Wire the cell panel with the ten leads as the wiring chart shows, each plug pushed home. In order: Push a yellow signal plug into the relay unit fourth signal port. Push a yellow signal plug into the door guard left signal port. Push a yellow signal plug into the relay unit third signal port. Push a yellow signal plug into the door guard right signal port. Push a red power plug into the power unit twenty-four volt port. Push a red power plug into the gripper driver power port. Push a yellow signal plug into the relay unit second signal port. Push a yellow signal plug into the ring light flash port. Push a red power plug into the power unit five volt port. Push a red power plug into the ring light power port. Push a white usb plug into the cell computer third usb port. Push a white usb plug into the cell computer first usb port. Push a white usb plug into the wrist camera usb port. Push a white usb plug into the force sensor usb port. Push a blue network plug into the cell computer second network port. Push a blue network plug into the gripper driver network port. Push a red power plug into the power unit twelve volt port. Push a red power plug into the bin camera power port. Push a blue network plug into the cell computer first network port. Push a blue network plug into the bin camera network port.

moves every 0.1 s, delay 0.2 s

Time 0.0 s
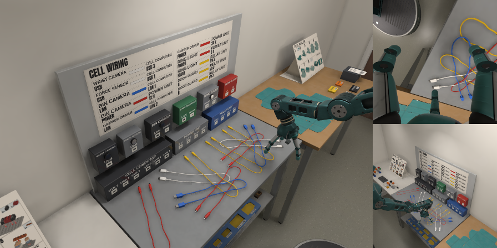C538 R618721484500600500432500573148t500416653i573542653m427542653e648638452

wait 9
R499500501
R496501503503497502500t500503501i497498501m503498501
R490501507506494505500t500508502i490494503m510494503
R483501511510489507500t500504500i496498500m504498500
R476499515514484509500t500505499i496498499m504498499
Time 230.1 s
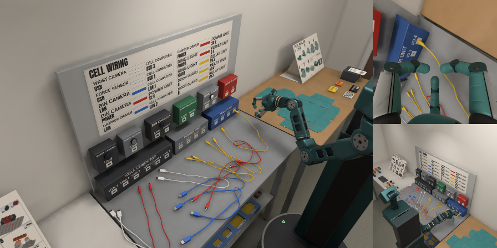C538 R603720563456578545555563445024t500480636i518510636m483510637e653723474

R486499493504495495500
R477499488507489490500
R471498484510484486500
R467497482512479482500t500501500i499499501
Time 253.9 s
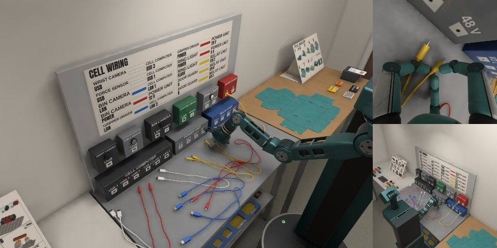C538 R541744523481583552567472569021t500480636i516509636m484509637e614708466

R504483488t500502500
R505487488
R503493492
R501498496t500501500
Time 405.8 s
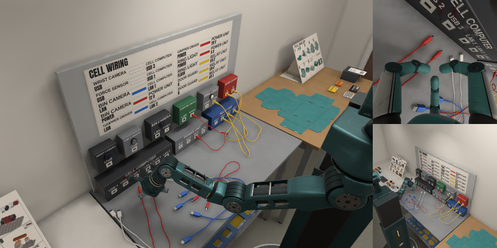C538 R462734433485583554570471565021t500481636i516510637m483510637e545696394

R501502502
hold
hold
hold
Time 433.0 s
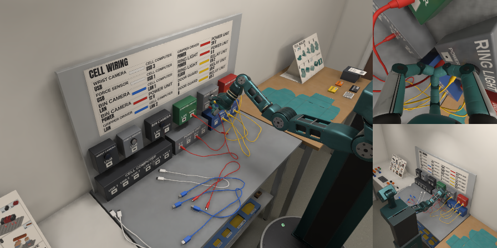C538 R537703543456576548537467587001t500490637i505503634m491505638e609673482

R496499504
R496499504501500501500i490494492m514492487
R495500506502500502500t500513491i488493491m516491486
R494500507503500502500t500514489i487492489m517490484
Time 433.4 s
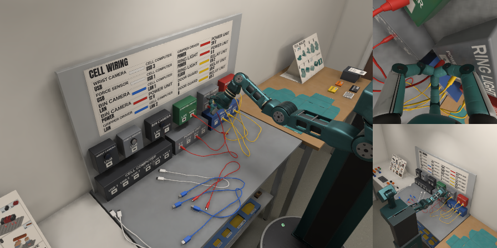C538 R535703544457577547538468587001t500490637i505503634m491505638e608667483

R494499507503500502500i486492488m518489483
R495500505
hold
hold
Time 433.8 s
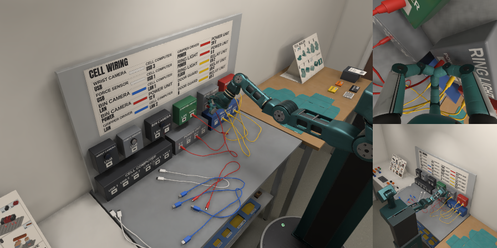C538 R534703545456575549538466586001t500490637i505503634m491505638e608666483

R498500502
R500500499t500511492i491495493m514492488
R501500498500500501500t500500497i502501499m503498495
R502500496t500491500i511507502m493504498
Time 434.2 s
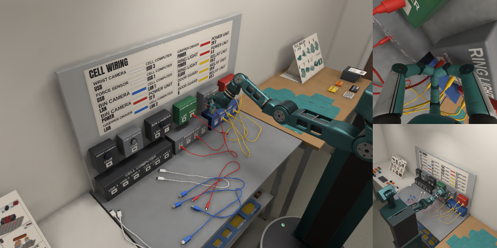C538 R534703545455575549538466586001t500490637i505503634m491505638e608667483

R505496495t500489501i512507503m491505499
R506491493t500490500m491505500
R509489490t500497499i505503501m496503501
R512488484t500500499
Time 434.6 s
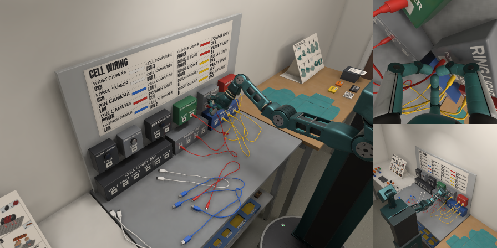C538 R535703544455574549539467586014t500483637i512507635m487508636e609672482

R512488472
R509489461
R503495457
R497501460
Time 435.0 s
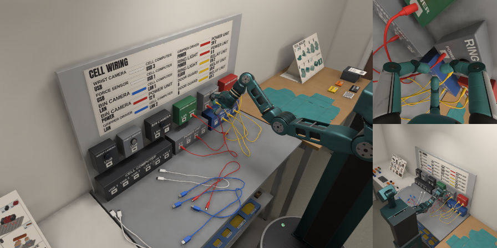C538 R540697537454574549539467586023t500480636i517510637m482510636e610682480

R496503470
R497502482
R499501492
hold
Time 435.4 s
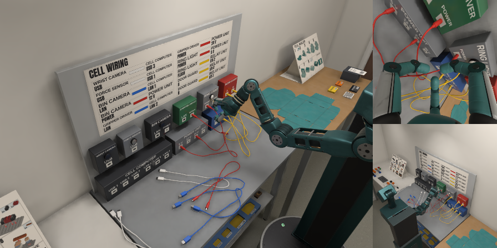C538 R540697521455574550539466586024t500480636i517510637m482510636e608692473

hold
hold
R502500497501501502500
R506500493501502505500
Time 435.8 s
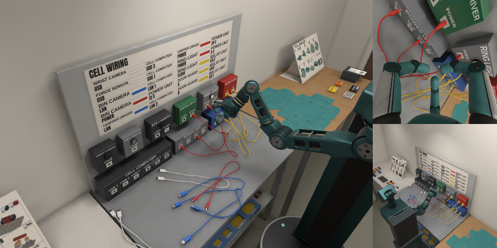C538 R540697519455574549539467586024t500480636i517510637m482510636e608693472

R514500485502503509500
R521500479502504511500
R519501481501502507500
R512501488500501503500
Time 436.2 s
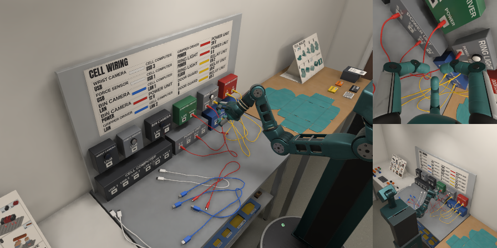C538 R544697514449568552545469584024t500480636i517510637m482510636e611700469

R505500495
hold
hold
R500500500
